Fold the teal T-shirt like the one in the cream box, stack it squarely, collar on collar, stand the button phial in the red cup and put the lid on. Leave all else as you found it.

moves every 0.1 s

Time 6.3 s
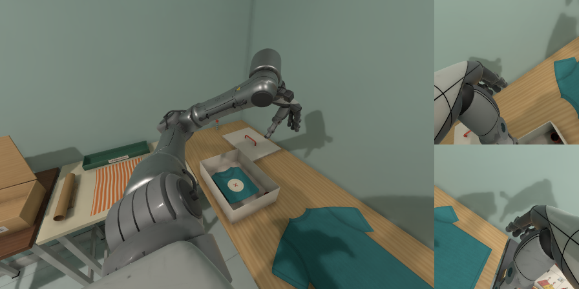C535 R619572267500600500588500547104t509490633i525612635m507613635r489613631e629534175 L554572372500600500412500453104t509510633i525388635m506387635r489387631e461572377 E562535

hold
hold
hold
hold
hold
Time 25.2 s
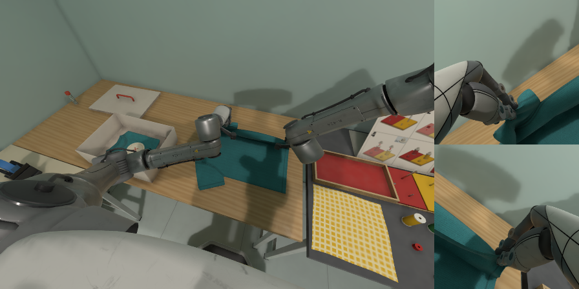C552 R581648369510595530529468590000t517544635i526555636m509557636r489552632e601532306 L509635385513592537470539413000t518454635i526444636m503447635r489449631e413618315 E518552

R500502495495500502500t507546474e506501497 L496507486502502500500t506455474
R500502495494500502500t507546474e505499497 L495509487502502499500t506455474
R500502495493500502500t507546473e505500497 L495510487t506455474
R499503495494499502500t507546473e506502497 L496511487501502500500t506455474
R499503495495498502500t507546474e506502497 L497512489t506455474
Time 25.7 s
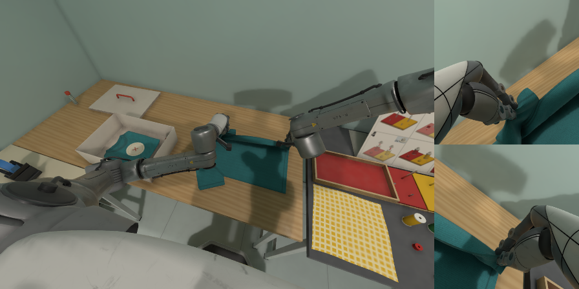C552 R580650367506598519530480593000t517544635i526555636m509557636r489552632e604531304 L507640378515591539467542415000t518454635i526444636m503447635r489449631e408621309 E518552

R500504494496498501500t507546474e507506497 L496513490500502500500t506455474
R500505494497498501500t507546474e508506496 L497514490t506455474
R500505495498497501500t507546474e505507498 L497514491500502500500t506455474
R500505495498497501500t507546474e503506499 L498513492t506455474
R500505495498498501500t507546474e503506499 L497512493500501500500t506455474
